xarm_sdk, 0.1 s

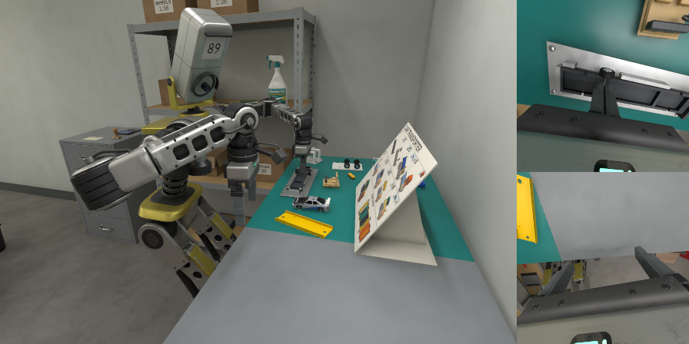R 301 -355 969, 0 0 -100, 0 -100 0, 110. L 401 235 834, 1 0 -100, -14 -99 0, 1. Base. Camera 460 -941 1294, -20 91 -37, 98 20 -4
right.set_servo_cartesian([301.4, -354.9, 968.8, 180.0, 0.0, 0.1])
right.set_gripper_position(850)
left.set_servo_cartesian([400.9, 234.6, 834.5, 179.8, -0.5, -7.9])
left.set_gripper_position(9)
base.move(0.0, 0.0, 0.0)

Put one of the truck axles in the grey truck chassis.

right.set_servo_cartesian([301.6, -354.8, 968.8, 179.9, 0.0, 0.1])
left.set_servo_cartesian([400.8, 234.6, 833.2, 179.7, -0.4, -7.9])
left.set_gripper_position(0)
base.move(-0.1, 0.0, 0.0)
